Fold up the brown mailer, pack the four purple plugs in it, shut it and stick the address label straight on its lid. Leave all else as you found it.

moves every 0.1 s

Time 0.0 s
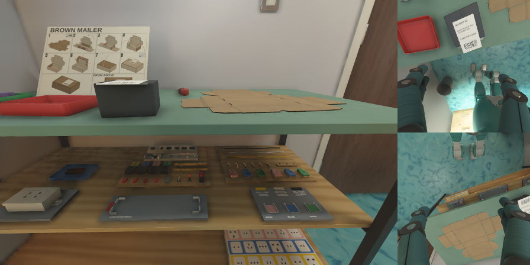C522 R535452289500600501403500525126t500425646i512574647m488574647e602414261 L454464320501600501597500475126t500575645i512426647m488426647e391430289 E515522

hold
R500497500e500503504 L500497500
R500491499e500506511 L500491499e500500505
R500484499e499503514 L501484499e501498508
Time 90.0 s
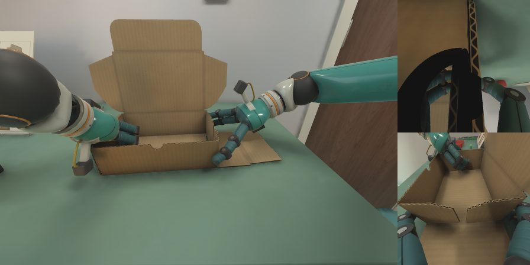C528 R507547331412547490489501599126t500409635i512588638m488583641e607498284 L454547331496567574400499496014t500518630i512486630m488487630e389495258 E493528

Lt500499499
hold
hold
Lt500499500
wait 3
L500514499502500501500
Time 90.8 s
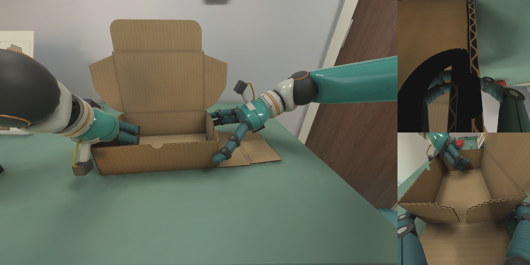C528 R507547331412547490489501599126t500409635i512588638m488583641e607498284 L454547331496567574400499496015t500517629i512484631m488484630e389495258 E493528

L499525497504499501500
L499528495
L498531496
L499501502500500500500
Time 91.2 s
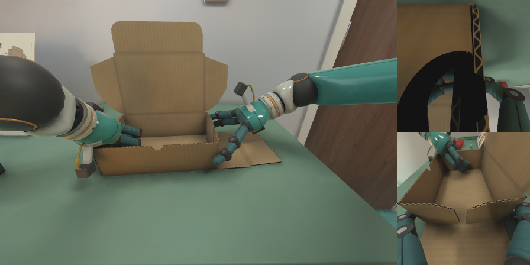C528 R507548331412547490489501599126t500409635i512588638m488583641e607498284 L455549332497568574400499497016t500517629i512484631m488484630e390496259 E493528

hold
hold
hold
hold
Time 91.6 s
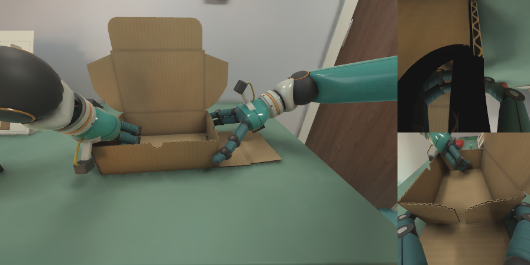C528 R507547331412547490489501599126t500409635i512587639m488583641e607498284 L454548331497569572400499496016t500517630i512484631m488484630e390495259 E493528

R501500501i500499500m500501500 L500501499504499501500i500505500m500505500
R503499500t500499499i500502498m500504498 L499501498505499501500
R504498500t500497497i500506496m500508494 L499502497505500501500i500505500
R505498500501500499500t500496497i500508495m500510493 L499502497504500501500i500505500m500505500
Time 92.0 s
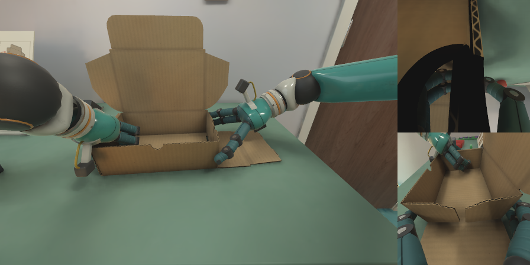C528 R508546331412547490489501599126t500408634i512589637m488586639e608497284 L454547331496566575400499496011t500517630i512488631m488489630e389496258 E493528

R509498500501500497500 L499503497504499501500i500505500m500505500
R514496501501500495500 L499503497505499501500i500505500m500505500
R520493502501499492500t500499499 L499506497i500500499m500505500
R523490502501497490500 L499509498t500496498i500502498m500501499
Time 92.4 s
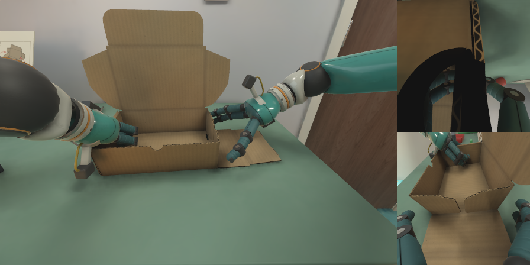C528 R514545331416554490488499599126t500405632i512594634m488594634e611492283 L454547331495563577400498495007t500517630i512492631m488493631e389497257 E493528

R522489502502495488500 L498511498t500493496i500504497m500502497
R519488503503492486500 L498512498t500491495i500506496m500504496
R518488503503490485500e496472510 Li500506497
R518487503503489485500 Lt500491496i500507497m500506497
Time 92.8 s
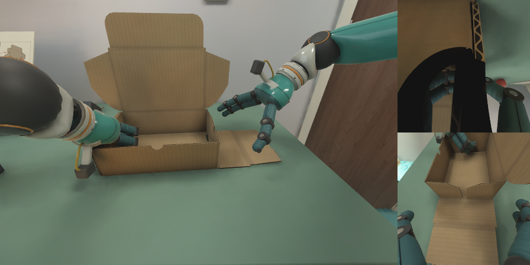C528 R524540332430570485477499597126t500405632i512594634m488594634e612481286 L454548331495565576400498495005t500515629i512492630m488493630e390497258 E493528

R516487502503489485500
R515489502503490486500
R509492502502494492500
hold
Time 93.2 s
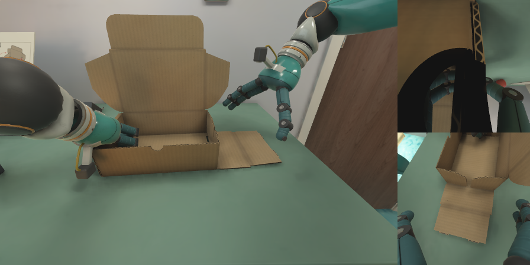C528 R530536333446582480464499593126t500405632i512594634m488594634e610474289 L454548331495565576400498495004t500514629i512492630m488493630e390497258 E493528

R500500500500499499500
hold
hold
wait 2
R500499501
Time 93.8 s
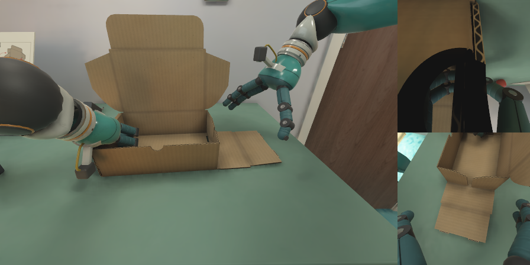C528 R530536333447582479463500593126t500405632i512594634m488594634e610474289 L454548331495565576400498495004t500514629i512492630m488493630e390497258 E493528

R500498500
hold
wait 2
Rt500501501i500499501m500499501
Rt500506505i500494504m500495504
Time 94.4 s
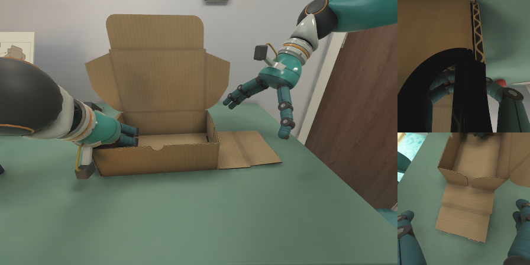C528 R530535333447582479463500593126t500405632i512594634m488594634e610473289 L454548331495565576400498495004t500514629i512492630m488493630e390497258 E493528

Rt500513510i500487509m500487509
Rt500517512i500483511m500483511
Rt500515509i500485509m500485509
hold
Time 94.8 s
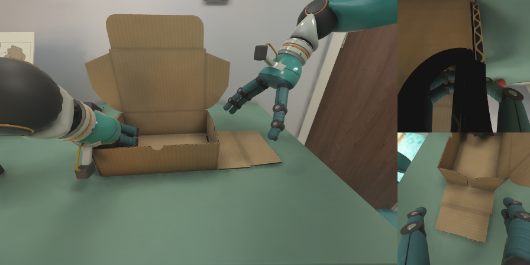C528 R530535333447582479463500593126t500421643i512579644m488579644e610473289 L454548331495565576400498495004t500514629i512492630m488493630e390497258 E493528

hold
Rm500498501
hold
R500501501501498500500t500508500i500491500m500491500
R502501501503493499500t500512500i500487500m500488500
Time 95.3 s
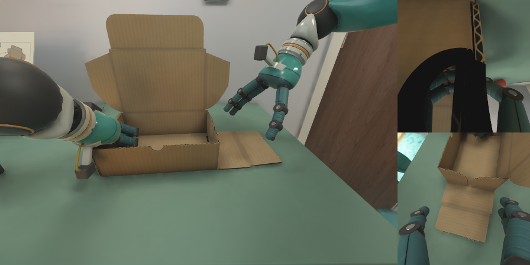C528 R530535333447582479462499593126t500427646i512572647m488572647e610473289 L454548331495565576400498495004t500514629i512492630m488493630e390497258 E493528

R503502501505489498500t500512500i500488500m500489500
R504502502506488498500t500509500i500488500m500489500
R504502502506488498500t500507500i500488500m500489500
R503502501506489498500t500506500i500488500m500489500
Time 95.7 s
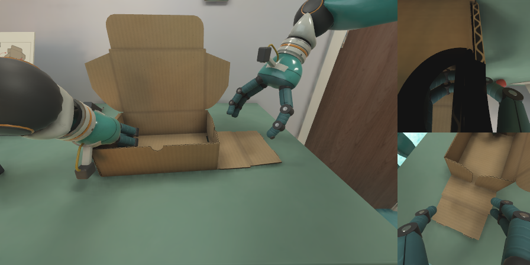C528 R532536333453585478447493584098t500441646i512556647m488557647e608473290 L454548331495565576400498495004t500514629i512492630m488493630e390497258 E493528

R503502501506489499500t500506500i500488500m500489500
R504502501506488499500t500506500i500488495m500489497
R504503501506488498500t500507500i500488490m500489493
R504502501506489498500t500508500i500487485m500488487e498495502
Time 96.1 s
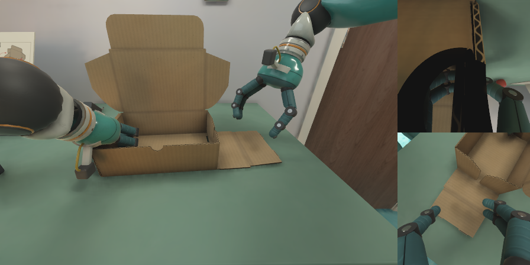C528 R534537333459588478433486573076t500448646i512539642m488542644e607473291 L454548331495565576400498495004t500514629i512492630m488493630e390497258 E493528

R504502501506489498500t500509497i500489489m500488487
R504502501506489498500t500509493i500497494m500490491
R503503501506488498500t500509490i500497498m500496496
R504502501506488498500t500513486i500498499m500497498
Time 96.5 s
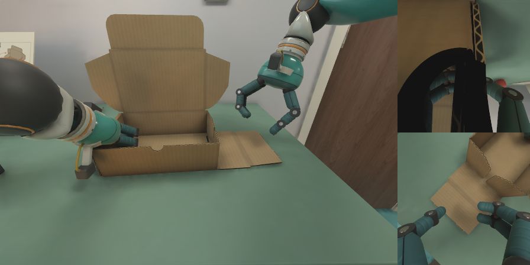C528 R536538334465591480421482558053t500460640i512530631m488529631e607472291 L454548331495565576400498495004t500514629i512492630m488493630e390497258 E493528

R504502501506489498500t500511490i500499499m500499499
R504502501506489498500t500504501i500497499m500497499
R504502501506489498500t500494505i500499500m500499500
R503502501506489498500t500498499
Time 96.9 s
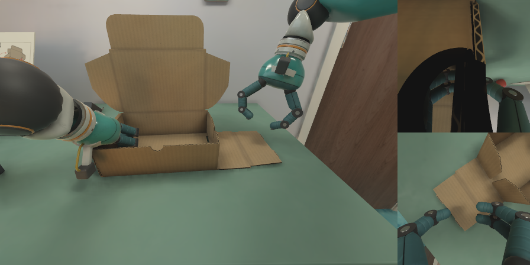C528 R538539334470594483413480544042t500469633i512528630m488528630e607471291 L454548331495565576400498495004t500514629i512492630m488493630e390497258 E493528

R504502501506488498500t500502495
R504502501506488499500t500505495
R504502501506489499500t500500499i500499500
R504503501506489498500t500504498i500497499m500497499
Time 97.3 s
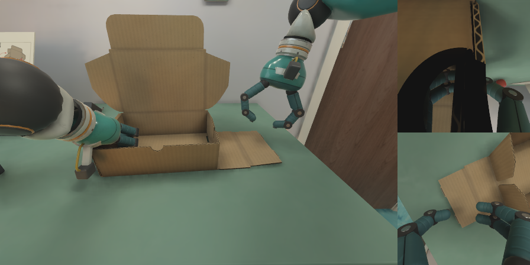C528 R540540334475596488405479524041t500469630i512528631m488527630e608471290 L454548331495565576400498495004t500514629i512492630m488493630e390497258 E493528

R503503501506488498500t500502500i500501500m500501500
R503503501506488498500i500501500e502496499
R504503501506489498500
R504502500506489498500
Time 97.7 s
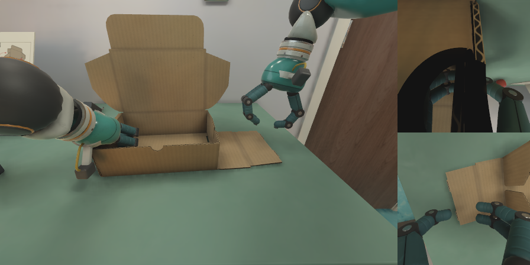C528 R542541335480598493402480505040t500471630i512528630m488528630e609470290 L454548331495565576400498495004t500514629i512492630m488493630e390497258 E493528

R504506501505490498500
R502512501504491499500
R500519500503494499500
R498525499502497499500
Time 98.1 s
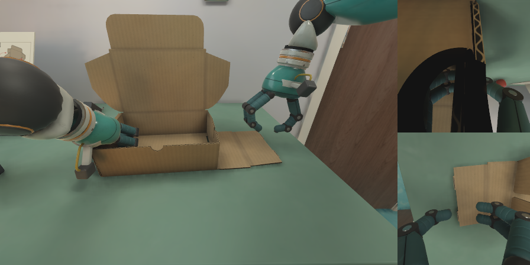C528 R543546335483598497402482491040t500471630i512528630m488528630e609472290 L454548331495565576400498495004t500514629i512492630m488493630e390497258 E493528

R497526500501498500500
R497522500
R497514500
hold
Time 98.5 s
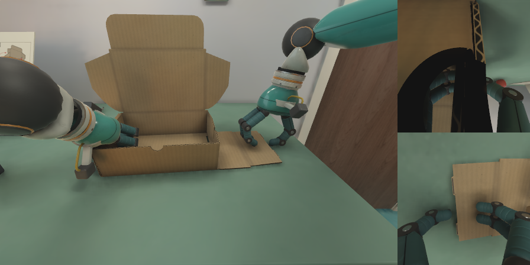C528 R542554335483598498402482489039t500472629i512528630m488528630e608476290 L454548331495565576400498495004t500514629i512492630m488493630e390497258 E493528

hold
R495502500
R492501500t500499501
R490500499
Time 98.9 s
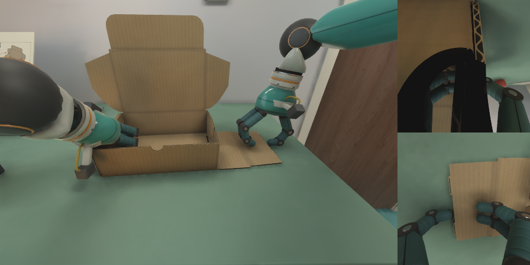C528 R540554335483598498402483489039t500472629i512528630m488528630e607477291 L454548331495565576400498495004t500514629i512492630m488493630e390497258 E493528

R491499499t500498501
R493495499500500502500t500499501
R494491500499500504500e502494500
R495488500499500504500
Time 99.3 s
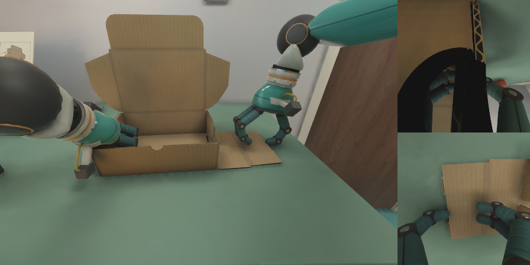C528 R538552334481598497403480489044t500467631i512528630m488528630e606476291 L454548331495565576400498495004t500514629i512492630m488493630e390497258 E493528

R495488500500500504500t500504499
R494488499500500504500t500505498
R493488499499500505500t500507498
R492488500499500505500
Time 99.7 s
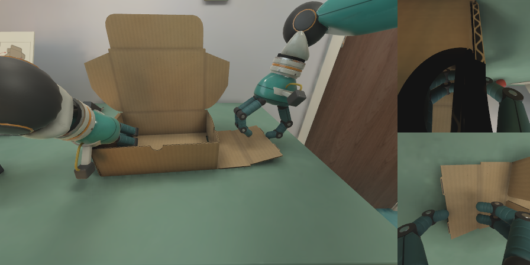C528 R537547334475597497404475489045t500466631i512528630m488528630e608474290 L454548331495565576400498495004t500515629i512493630m488493630e390497258 E493528

R491490499499500505500t500508497
R490490499499500505500t500509497
R491491499499500504500
R500495500500500501500t500509498
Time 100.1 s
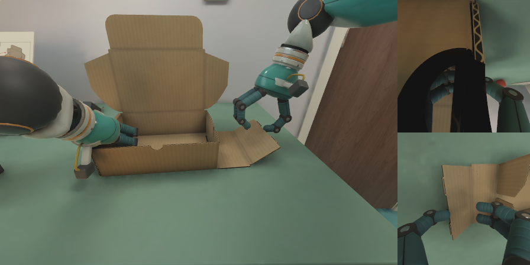C528 R535543334470595497405470489041t500470629i512528630m488528630e609473290 L454548331495565575400498495004t500515629i512493630m488493630e390497258 E493528

R511501501500500498500t500508499
R515507501500500495500
R513512502500500493500t500502500
R508516502500500493500t500499501
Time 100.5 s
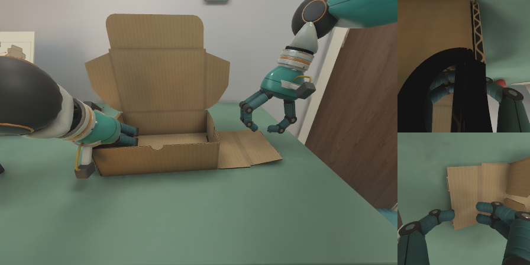C528 R541545335476597497403476489034t500477628i512528630m488528630e610473289 L454548331495565576400498495004t500515629i512493630m488493630e390497258 E493528

R503518501501500494500t500495501
R500519500501500496500t500495501
R497518500t500496501
R492511500
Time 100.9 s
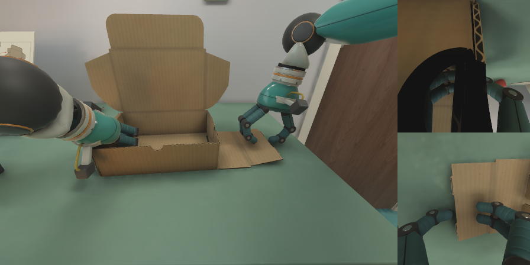C528 R541553335482598498402482489039t500472629i512528630m488528630e608476290 L454548331495565576400498495004t500515629i512493630m488493630e390497258 E493528

R488503499e492500505
R486498499500500502500t500499500
R484495498499500504500
R483489498499500507500
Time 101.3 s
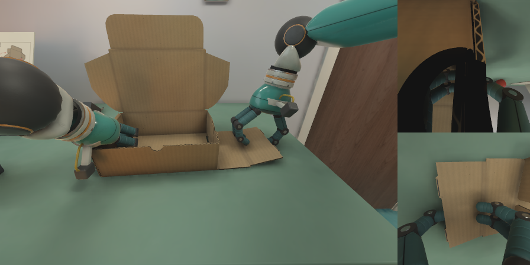C528 R536553334479598497403479489041t500470630i512528630m488528630e605477292 L454548331495565576400498495004t500515629i512493630m488493630e390497258 E493528

R488483500499500510500
R491478500499500512500
R491475500499500512500t500502499
R489473500498500512500
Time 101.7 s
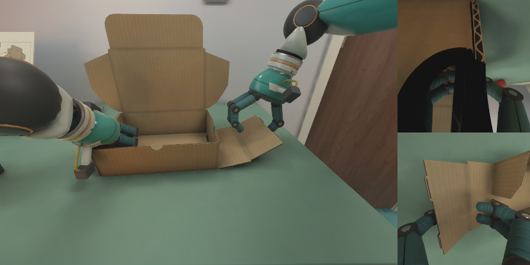C528 R531544334464593496407464489041t500470630i512528630m488528630e609475290 L454548331495565576400498495004t500515629i512492630m488493630e390497258 E493528

R487473499498500510500
R484475499499500507500t500502500
R481477499500500504500e495491504
R478479499500500502500e491490507
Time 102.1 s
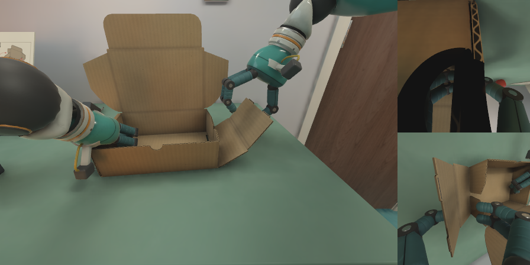C528 R524532333454588495412453490040t500471629i512528630m488528630e609473289 L454548331495565576400499495004t500515629i512492630m488493630e389497257 E493528

R476481499
R475484498
R475486498
R484492499
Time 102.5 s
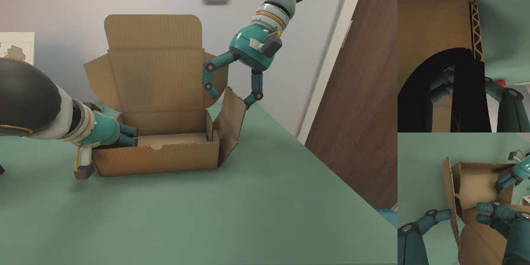C528 R515525332453588495412453490040t500471630i512528630m488528630e603470294 L454548331495565576400499495004t500515629i512492630m488493630e390497258 E493528

hold
R499500501
R502499501i500496500m500496500
R512493502500500498500t500500499i500495500m500495500
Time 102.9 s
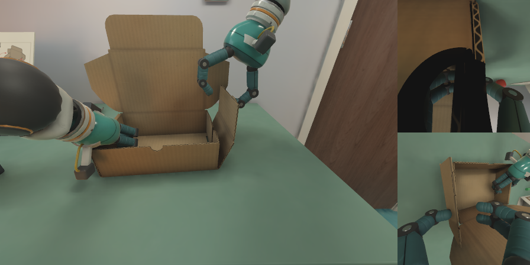C528 R512524331453588495412453490039t500471630i512527630m488528630e603470294 L454548331495565576400498495004t500515629i512493630m488493630e390497258 E493528

R525488504500500496500t500499500
R531490505500500495500t500502499i500501500m500501500
R534497506500500495500t500505498i500499499m500499499
R536504507500500494500t500508498i500497499m500497499e513492491
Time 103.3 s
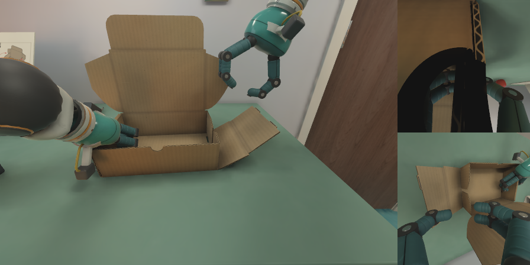C528 R523520333458591495410458490036t500472629i512524630m488525630e608466291 L454548331495565576400498495004t500515629i512493630m488493630e390497258 E493528

R537508508501500493500
R537509508501500492500t500499502i500500501m500500501
R537511508500500492500t500501501i500498500m500498500
R538510508500500492500t500498502i500501501m500501501
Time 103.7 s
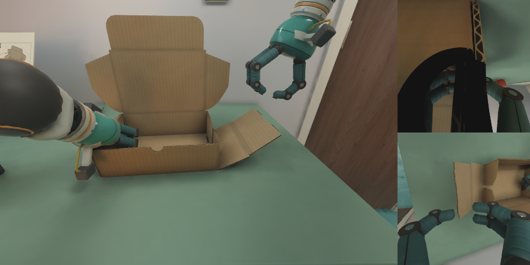C528 R542524337469595496406469490029t500477629i512522630m488522630e613465287 L454548331495565576400498495004t500515629i512493630m488493630e390497258 E493528

R535510507501500493500
R521506505
R507502502500500498500
R500500501
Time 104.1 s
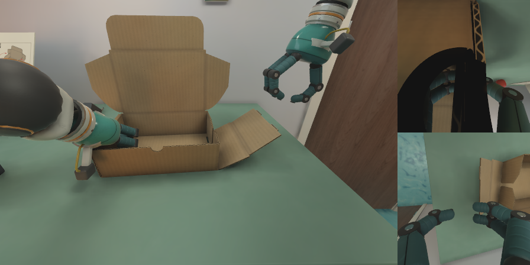C528 R552526339475597497404475489030t500476630i512522630m488523630e616464285 L454548331495565576400498495004t500515629i512493630m488493630e390497258 E493528

hold
hold
hold
R506522500
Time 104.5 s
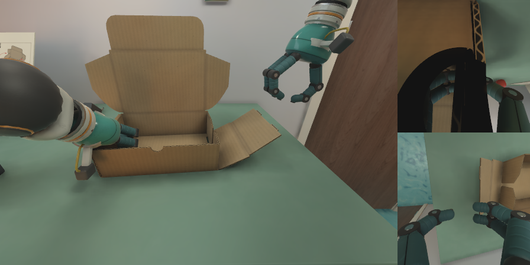C528 R552527339476597497404476489030t500476630i512522630m488523630e616464285 L454548331495565576400498495004t500514629i512493630m488493630e390497258 E493528

R511542499e504513497
R507546498
R498537498500500501500
R485522498500500502500
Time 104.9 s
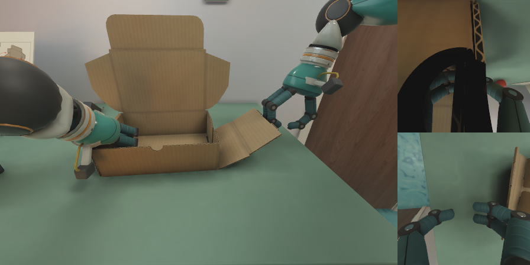C528 R553545338475597496404475490030t500476630i512522630m488523630e616471285 L454548331495565576400498495004t500515629i512493630m488493630e390497258 E493528

R476507498500500502500
R468495498500500503500
R463489496500499503500
R463486497500500503500
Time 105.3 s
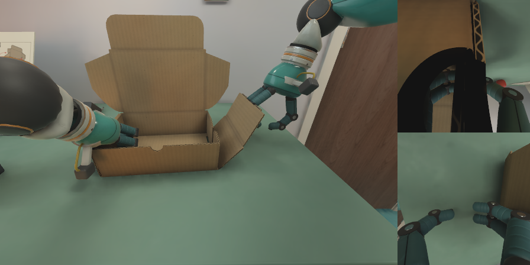C528 R539542336470595497405470489030t500476630i512522630m488523630e612473288 L454548331495565576400498495004t500515629i512493630m488493630e390497258 E493528

R464488497499500502500e484497512
R465490497499500503500e483497512
R467491498500500503500
R471492498500500503500
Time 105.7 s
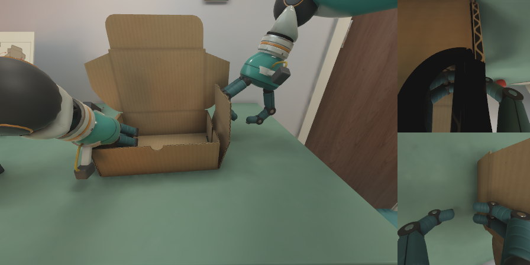C528 R524537335466594496406466490030t500476630i512522630m488523630e605472293 L454548331495565576400498495004t500515629i512493630m488493630e390497258 E493528

R474494498500500503500
R476496498500500503500
R477499498
R478503499502500501500
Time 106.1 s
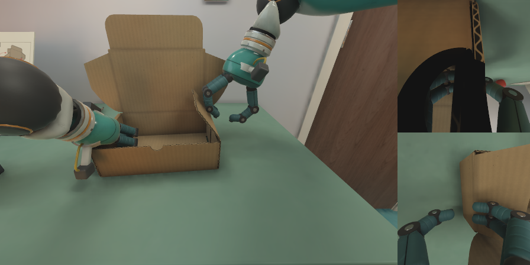C528 R515536334463593496408463490029t500476630i512522630m488521630e599474295 L454548331495565576400498495004t500515629i512493630m488493630e390497258 E493528

R479507499505500499500i500501500m500503501
R483511499509500496500
R486512498512500494500i500503502m500504502
R490512498515500492500i500505504m500505503
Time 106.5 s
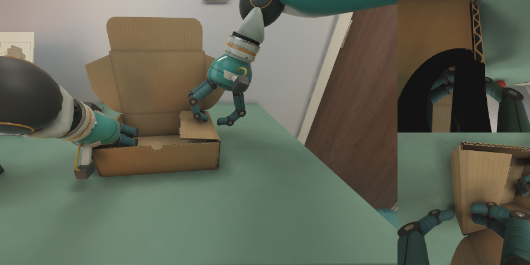C528 R508539334468594511406470485028t500476630i512519627m488523630e595474297 L454548331495566575400498495004t500515629i512493630m488493630e390497258 E493528

R494512499516500490500t500501500i500505505m500502502
R498511500516501490500t500504498i500501502m500497499e490496504
R501509500517501491500i500497500m500496498
R503510501518501493500i500497500
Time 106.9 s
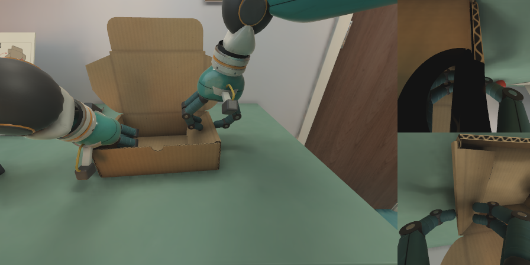C528 R507542334480592535403486480025t500479628i512522629m488521630e591473299 L454548331495566575400498495004t500515629i512493630m488493630e390497258 E493528

R504512501519502494500
R504512501519502495500t500501500m500499500
R504512501519502495500
R504512501519503496500t500501500i500497500m500499500
